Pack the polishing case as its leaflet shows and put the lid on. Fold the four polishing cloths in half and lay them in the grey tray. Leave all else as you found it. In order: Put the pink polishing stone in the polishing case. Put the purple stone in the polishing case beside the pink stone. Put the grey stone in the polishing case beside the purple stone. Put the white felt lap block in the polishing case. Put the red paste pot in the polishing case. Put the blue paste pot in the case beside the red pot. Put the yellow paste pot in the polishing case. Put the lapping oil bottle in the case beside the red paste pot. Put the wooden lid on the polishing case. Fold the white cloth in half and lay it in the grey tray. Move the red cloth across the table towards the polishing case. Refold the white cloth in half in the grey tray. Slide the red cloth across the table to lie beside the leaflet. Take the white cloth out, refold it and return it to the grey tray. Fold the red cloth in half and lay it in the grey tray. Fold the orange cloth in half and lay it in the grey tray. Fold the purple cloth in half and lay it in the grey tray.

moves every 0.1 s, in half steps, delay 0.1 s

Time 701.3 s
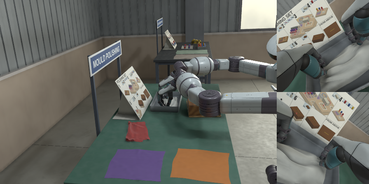C518 R539677747499600500402499522000t521547654i530567655m506563655e679625763 L536677699500600500598500478000t521455654i530434655m506438655e584631579

Rt501512496i500492497m500495498 L497510500t501489497i499507498m500505498
Rt502521492i499487494m501492496 Lt502479493i499513495m500508496
Rt503528489i499483492m501490495 L497508500t503472489i499518492m501510495
Ri499483493
R499510502 Lm501507496
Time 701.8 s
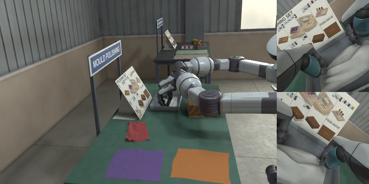C518 R539677747499600500402499522000t521549654i530565655m506562655e679626763 L536677699500600500598500478000t522453654i532437655m505440654e584631579

Li494514494
R500508500
hold
Li498516493
hold
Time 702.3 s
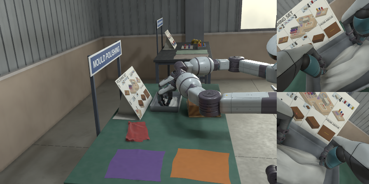C518 R539677746499600500402499522000t521549654i530565655m505561654e679626763 L536677699499600500598501478000t520452654i530438655m505440654e584631579

hold
R499510502 L500510500i495514494
hold
R499508502 L499508502
hold
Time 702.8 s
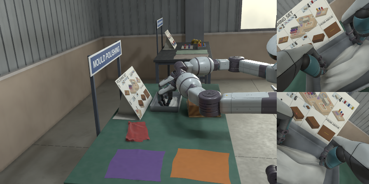C518 R539677746499600500402499522000t521549654i530564655m505561654e679626763 L536677699499600500598501478000t520452654i532439654m505440654e584631579

Li497515493
L498508499
R499510502
hold
hold
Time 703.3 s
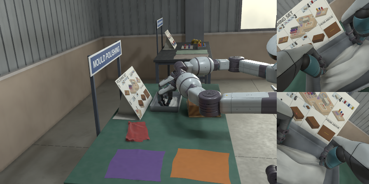C518 R539677747499600500402499522000t521549654i530564655m505561654e679626763 L536677699499600500598501478000t519452653i531439655m505439654e584631579

hold
R500504500 L497504500
R500498500 L499500502
R502490501 L500492503
R503482500 L503482502
R507472497502500501500 L504472501
R510466497 L506466499
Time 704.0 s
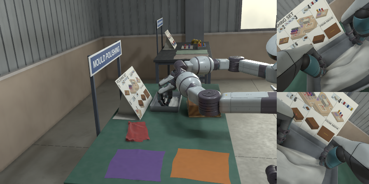C518 R540675746499600500402499522000t521549654i530564655m505561654e679625763 L536675699500600500598500478000t519452653i531438655m505439654e584630579

R511460498 L506460499
R514456498 L506454499
R514450498 L506448499e499468502
R515446496 L507442497e500466497
R515438493 L503436495e500462497
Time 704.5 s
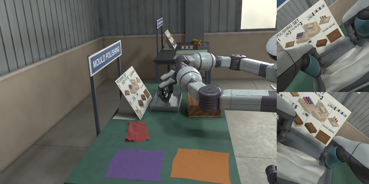C518 R543664746498600501402498522000t521549654i530564655m505561654e682622764 L538664699499600500598501478000t519452653i531438655m505439654e584625579

R517432490501498498500e504472501 L500432493e500462500
R516432487e503472500 L496430488500502500500e499462494
R514434480500498497500e500474500 L495432482e499466484
R509444467 L492444465e494474474
R503454451 L490458452498502499500e491482460
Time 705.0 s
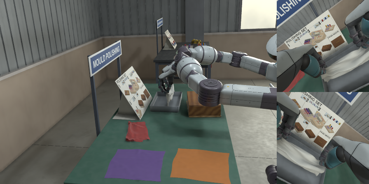C518 R547648742499600501402499521000t521549654i530564655m505561654e683617764 L538647696499600500597501477000t519452653i531438655m505439654e583616578

R496472439500498500500 L489474439e489492446
R494488432 L488488430e488500433
R490498430 L489498429e488504433
R489498429 L490500430e490506430
R489498429 L490498430e493506434
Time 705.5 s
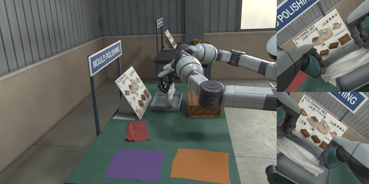C518 R546643726499600501402499520000t521549654i530564655m505561654e678614762 L535642680499600500597501477000t519452653i531438655m505439654e581614564

R490498430 L492498428e495506431
R492498428 L492498428e497504432
R492498428 L490500430e499506431
R490498430 L489498429e501506432
R490498434 L490496434e503502436
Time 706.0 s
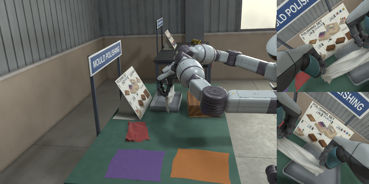C518 R543642709499600501402499520000t521549654i530564655m505561654e670612759 L533642662499600500597501476000t519452653i531438655m505439654e579616547

R494502457 L494500457
L497498483
R502500501
hold
hold
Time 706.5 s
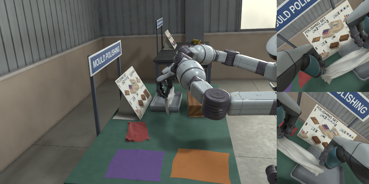C518 R542642701499600501402499520000t521549654i530564655m505561654e665611756 L532642655500600500597500476000t519452653i531438655m505439654e580616538

R496500471 L496500471
R491498443 L491500443
R489498424 L489498424
R489496424 L489498424
R493500429e461490475 L493498429e511504435
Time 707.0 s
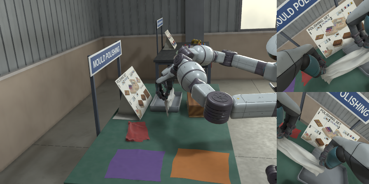C518 R541642690499600500402499520000t521549654i530564655m505561654e660611753 L530642644500600500597500477000t519452653i531438655m505439654e581617531

R497502432e462488474 L497502432e513502436
R499504431e466490476 L499506431e517502431
R503508429 L503508429
R506510429 L506510429
R508512430 L509512428
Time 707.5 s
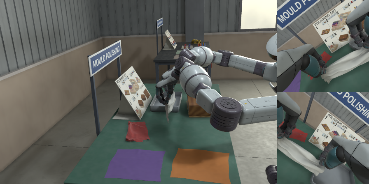C518 R541643673499600501402499520000t521549654i530564655m505561654e651609747 L530643627499600500597501476000t519452653i531438655m505439654e584619514

R509512431 L508512430
R509512431e468492473 L508512430
R509512428 L509510431e528506436
R510512429 L510512429e530504436
R512514430 L510514429e532504437
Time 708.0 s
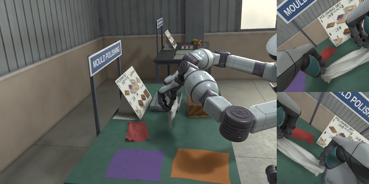C518 R543646655499600500402499520000t521549654i530564655m505561654e643608740 L533646609499600500597501477000t519452653i531438655m505439654e590622498

R514518434 L513518433
R517524444 L517524444
R522530454 L522528454
R526534470 L526536470
R527534480 L527534480
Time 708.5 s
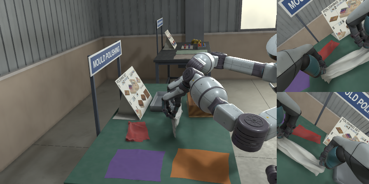C518 R547651641500600500402500520000t521549654i530564655m505561654e636610734 L537651595499600500597500476000t519452653i531438655m505439654e598625483

R524532487 L525532488
R521530490500500500500 L521530490
R519524494 L519526494
R516518494e502502501 L515520493
R512514496 L512514496501500498500
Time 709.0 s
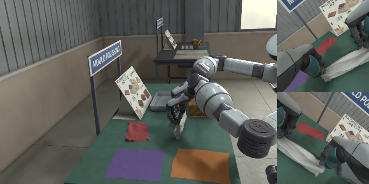C518 R553659638499600501402499520000t521549654i530564655m505561654e636614734 L542659592500600500597500476000t519452653i531438655m505439654e602629478

R507510497 L510510497
R503508500 L504506498
R503504500
hold
hold
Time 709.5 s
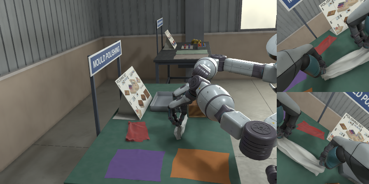C518 R554661637499600500402499520000t521549654i530564655m505561654e636614735 L544661591500600500597500477000t519452653i531438655m505439654e603630476

hold
R504502498 L506502499
R510506497 L511506498
R518510495 L519510497e507498490
R525512496 L523512494e509498487
R531516495 L532514493e513500482
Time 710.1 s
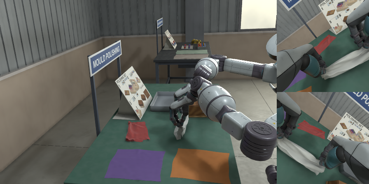C518 R557662637499600500402499520000t521549654i530564655m505561654e636615735 L546662591500600500597500476000t519452653i531438655m505439654e603630475

R536518494 L536518491
R537520492 L540520491
R540518491e507502507 L539520490
R540518491 L539518490
R540516491 L540518491
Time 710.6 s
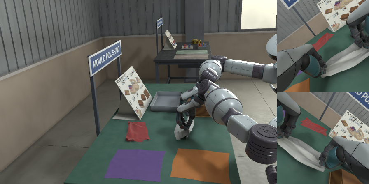C518 R566666635499600500402499520000t521549654i530564655m505561654e638617737 L555666589500600500597500476000t519452653i531438655m505439654e607631471

R541516490 L542516493
R540514491 L540514491
R540512491 L541512490
R541512490e502500501 L541512490
R541512490e500498497 L541512490
